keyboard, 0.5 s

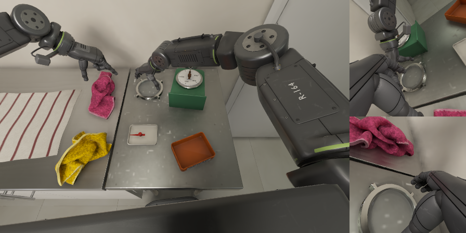R -119 495 493, -1 100 1, -82 -1 58, 81, tips 13 -20 98, 18 98 99, 4 99 100, -11 99 98, -24 95 81. L -252 370 403, 0 100 0, -96 0 -30, 60, tips 13 10 103, 13 -89 104, 5 -36 63, -8 -34 56, -18 -33 50. Base. Head -6 57. Camera 547, 0 84 54, 100 0 0

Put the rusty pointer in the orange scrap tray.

R> r26 L> x1
